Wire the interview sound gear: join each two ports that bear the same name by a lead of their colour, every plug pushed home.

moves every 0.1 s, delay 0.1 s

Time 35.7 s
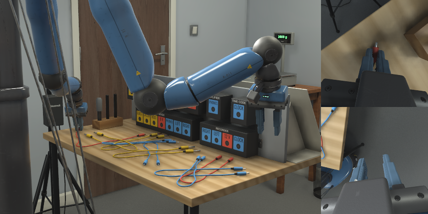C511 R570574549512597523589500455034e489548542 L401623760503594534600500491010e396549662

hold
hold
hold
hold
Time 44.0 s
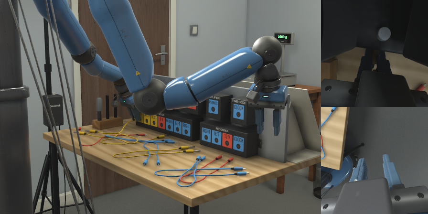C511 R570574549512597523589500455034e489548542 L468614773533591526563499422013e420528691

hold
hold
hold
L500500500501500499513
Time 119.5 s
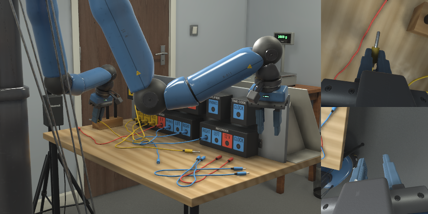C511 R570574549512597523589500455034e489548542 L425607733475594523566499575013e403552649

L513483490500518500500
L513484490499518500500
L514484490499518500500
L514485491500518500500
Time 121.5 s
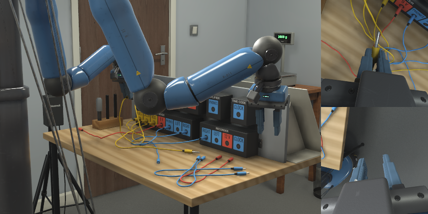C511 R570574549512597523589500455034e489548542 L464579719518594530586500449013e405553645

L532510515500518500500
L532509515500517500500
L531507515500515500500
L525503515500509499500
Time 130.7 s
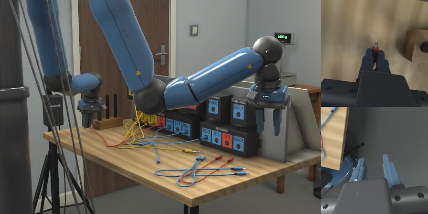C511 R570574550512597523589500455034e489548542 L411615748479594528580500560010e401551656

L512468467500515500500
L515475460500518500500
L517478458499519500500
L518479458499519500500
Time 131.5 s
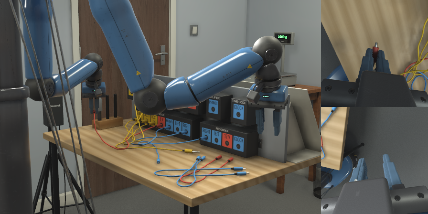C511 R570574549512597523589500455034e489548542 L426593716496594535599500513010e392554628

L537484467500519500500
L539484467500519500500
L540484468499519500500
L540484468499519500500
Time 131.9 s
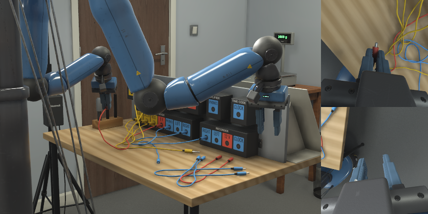C511 R570574549512597523589500455034e489548542 L442586701505594535599501485010e388554625

L540484467499520499500
L540485468499519499500
L543489476500518500500
L547494486500516500500
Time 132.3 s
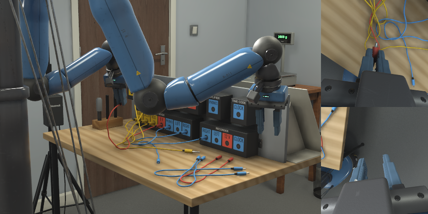C511 R570574549512597523589500455034e489548542 L459579688514594531591500458010e388554628

L552500498499514500500
L554504507499513499500
L554506511500512499500
L554507511500512500500
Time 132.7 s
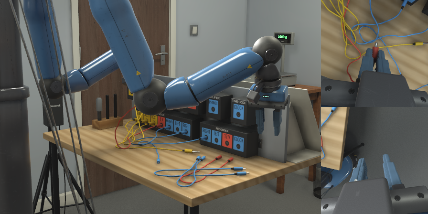C511 R570574549512597523589500455034e489548542 L482580688520594527580500440010e402554636

L554506510500512500500
L553506510500511499500
L551506511500510499500
L547505513500509499500
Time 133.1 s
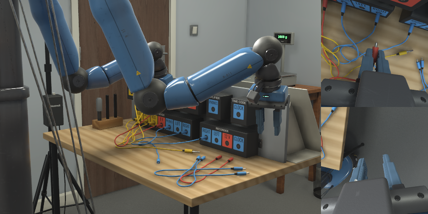C511 R570574549512597523589500455034e489548542 L505583692524594523568500427010e419550644

L536502514500506499500
L524500513
L512500509
hold
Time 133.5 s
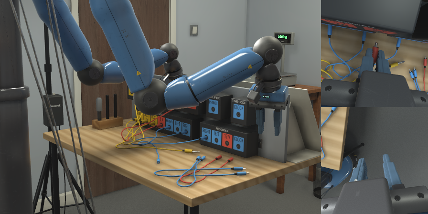C511 R570574550512597523589500455034e489548542 L520584698527594521563500422010e432544651

L499499500
hold
hold
hold
L505500504500500501500
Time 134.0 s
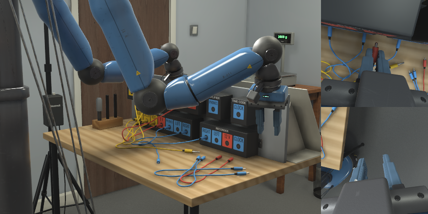C511 R570574549512597523589500455034e489548542 L520584698527594522563500422010e433543651

L509500508
L509499509499500501500
L507500507
L506500505
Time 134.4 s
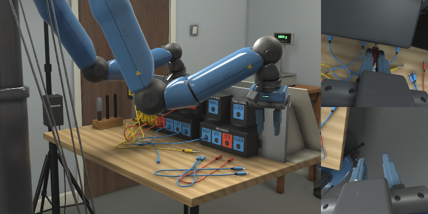C511 R570574549512597523589500455034e489548542 L523584701526594521563500422011e437541653

L506500505501500499500
L508499506
L509499508502500498500
L511499509
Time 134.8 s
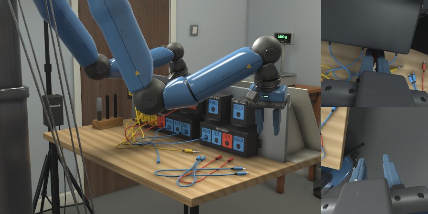C511 R569574549512597523589500455034e489548541 L524584701525595520563500422010e439539655

L511498509
L510498508502500497500
L509499508
L505499504
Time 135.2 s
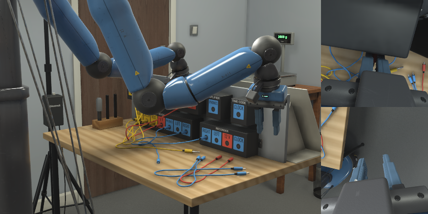C511 R569574549512597523589500455034e489548541 L525584702524595520563501422010e440538655

L500500500502500498500
L499500499
L500500500500500499500
L500500500
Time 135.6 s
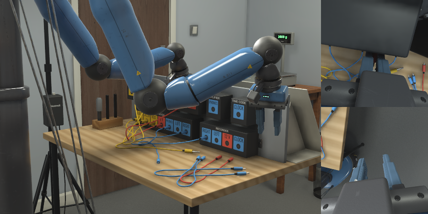C511 R570574550512597523589500455034e489548542 L524584702525594521563501422010e439540654

hold
L500500500500500500513
hold
hold
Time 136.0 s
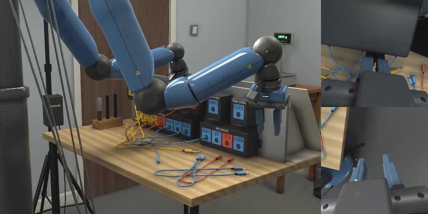C511 R570574549512597523589500455034e489548542 L524584702526594521563500422010e439540654

hold
hold
hold
L499497499
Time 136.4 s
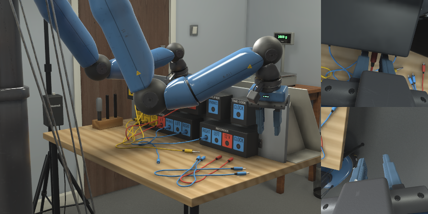C511 R570574549512597523589500455034e489548542 L524584702526594521563500422023e438540654

L496487497
L491477497501500499540
L479479504502500498540
L465489514502500497540
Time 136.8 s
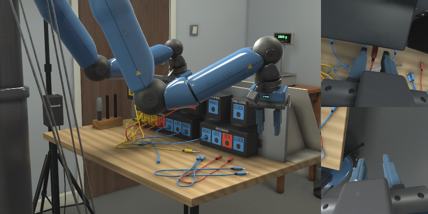C511 R570574550512597523589500455034e489548542 L523579701526594521563500422038e437541654

L457497522503499496530
L454501526504499496500
L454503527504499496500
L454504527504499495500
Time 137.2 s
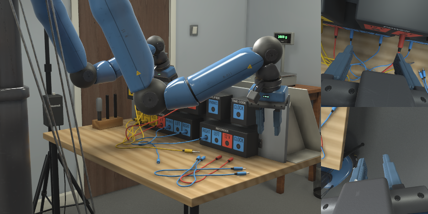C511 R570574549512597523589500455034e489548542 L505576709531591526563500423082e424547652

L454503527504498495500
L453503527504498496500
L454503527504499496500
L454503527504499495500
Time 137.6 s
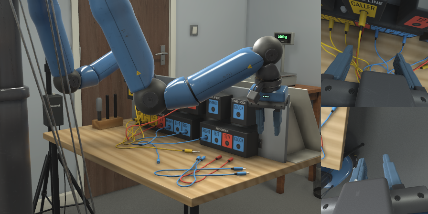C511 R570574549512597523589500455034e489548542 L485578721537587532565500424082e410551648

L454503527505499495500
L454503527505499496500
L453503527504498496500
L454502527504498496500
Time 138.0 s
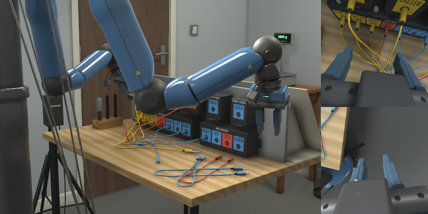C511 R570574549512597523589500455034e489548542 L465579733543582538566500425082e401553645

L454503527505499496500
L454503527505499496500
L453503527504498496500
L454503527504498496500
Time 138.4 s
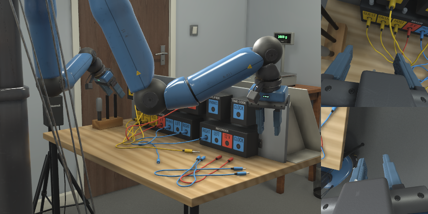C511 R570574549512597523589500455034e489548542 L444580745548576543567500426082e398553644

L455508526504499496500
L457515525504499496500
L464527521504499497500
L473539515503499498500
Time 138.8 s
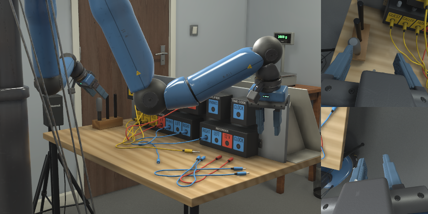C511 R570574549512597523589500455034e489548542 L424584757552570549568500427082e395553649

L483547509501499498500
L491549505
L496542502
L498530500
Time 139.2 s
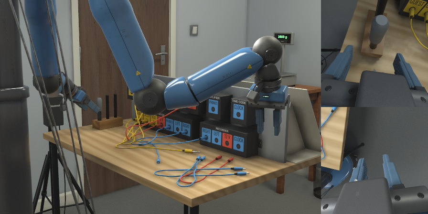C511 R570574549512597523589500455034e489548542 L416603762554567551569500427082e392552654

L499515500
hold
hold
hold
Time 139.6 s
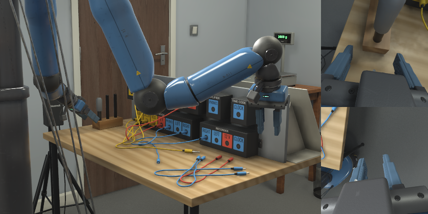C511 R570574550512597523589500455034e489548542 L415612762554567551569500427082e392551656

L505506504501500500500
L510512508
L511515510500499500500
L511515511
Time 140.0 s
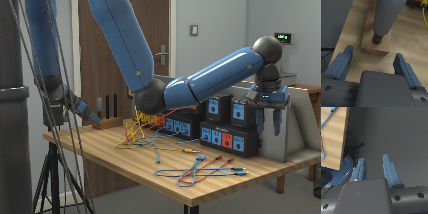C511 R570574549512597523589500455034e489548542 L417614764554567551569500427082e392551658

L511514509
L508510507
L505506504
hold
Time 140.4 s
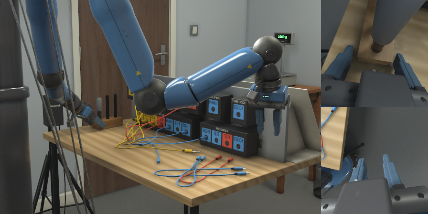C511 R570574550512597523589500455034e489548542 L422620768553567552569500428082e393548665

hold
L499499500500500500495
hold
hold
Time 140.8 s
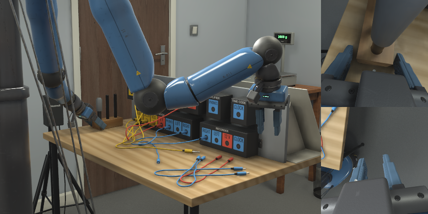C511 R570574549512597523589500455034e489548542 L422621768553567552569500428082e394548665

L500500500500500500495
hold
L500499500500500500495
hold
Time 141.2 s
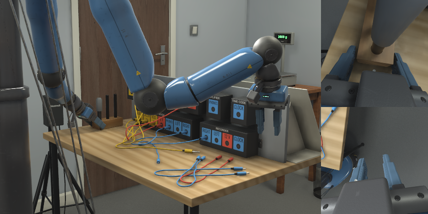C511 R570574549512597523589500455034e489548542 L422621768553567552569500428067e394548665

L500500500500500500495
hold
L500500500500500500495
hold
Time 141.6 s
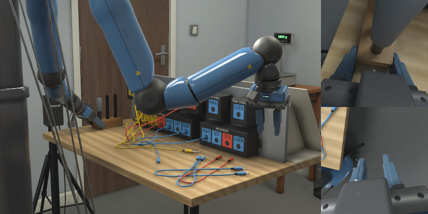C511 R570574549512597523589500455034e489548542 L422620768553567552569500428060e394548665

L500501500500500500495
hold
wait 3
L505501487
L510502475
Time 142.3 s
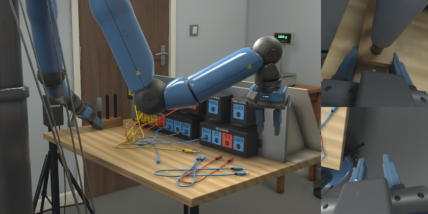C511 R570574549512597523589500455034e489548542 L422620768553567552569500428060e393548665

L513502470
L515502472
L515502477
L513502482
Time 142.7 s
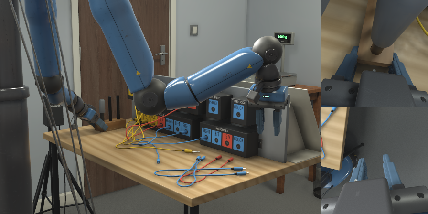C511 R570574549512597523589500455034e489548542 L428620756553567552570500428060e395552653

L511502485
L510502487
L510502488
L509502489
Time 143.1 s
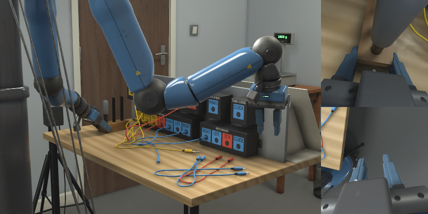C511 R570574550512597523589500455034e489548542 L432620751553567552570500428060e396553646

L506502492
hold
hold
L502502497500502501526
hold
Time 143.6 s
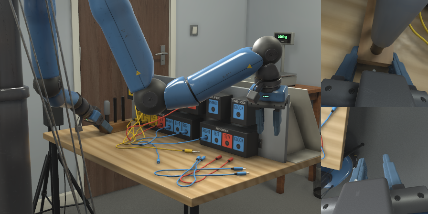C511 R570574550512597523589500455034e489548542 L434620749553566553571500429060e396553643

hold
L501502498
L500499500500501500500
hold
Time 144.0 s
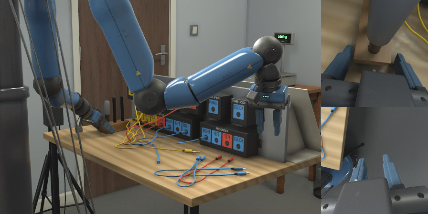C511 R570574549512597523589500455034e489548541 L434621748553567552570501428086e396554643

L499498499
L493491494
L487482487500500500490
L486471484
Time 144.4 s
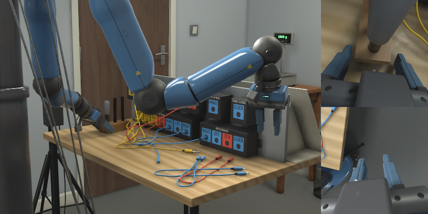C511 R570574550512597523589500455034e489548542 L433619747553567552570501428086e395554641

L489461486500500500469
L494454491500501500500
L501450493499501500474
L509451489499503501500
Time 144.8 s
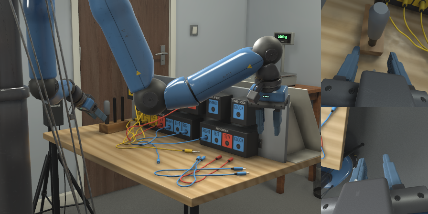C511 R570574549512597523589500455034e489548542 L428603741553567552569501428055e395554632

L516456481498505502490
L523469470497507504500
L529482461496509505500
L533492457496510505500
